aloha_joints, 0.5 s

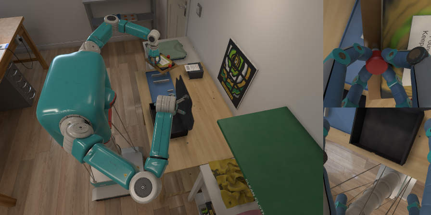R joints 67 59 -41 119 -86 76 11, 424 -128 349, 19 53 -83, -42 -72 -55, 126, tips 0 -73 123, 72 0 123, 0 72 123, -72 0 123. L joints 51 83 -57 100 -90 81 104, 429 456 178, 0 -1 -100, 25 97 -1, 18, tips 0 16 122, 16 0 123, 0 -16 123, -15 0 122. Torso joints 512. Base. Camera 295 -665 1058, 10 61 -78, 99 -17 0
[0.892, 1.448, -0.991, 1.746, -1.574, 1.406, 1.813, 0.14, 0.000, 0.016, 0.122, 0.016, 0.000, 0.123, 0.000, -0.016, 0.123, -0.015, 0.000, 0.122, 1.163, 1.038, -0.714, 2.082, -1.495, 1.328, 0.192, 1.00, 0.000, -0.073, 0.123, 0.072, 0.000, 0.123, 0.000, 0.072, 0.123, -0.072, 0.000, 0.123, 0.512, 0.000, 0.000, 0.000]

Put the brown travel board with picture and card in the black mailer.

[0.891, 1.452, -0.988, 1.753, -1.578, 1.405, 1.818, 0.03, 0.000, -0.015, 0.096, -0.027, -0.001, 0.085, 0.000, 0.027, 0.081, 0.027, -0.001, 0.077, 1.467, 1.137, -1.126, 2.092, -1.590, 1.274, 0.803, 1.00, 0.000, -0.073, 0.123, 0.072, 0.000, 0.123, 0.000, 0.072, 0.123, -0.072, 0.000, 0.123, 0.512, 0.000, 0.000, 0.000]
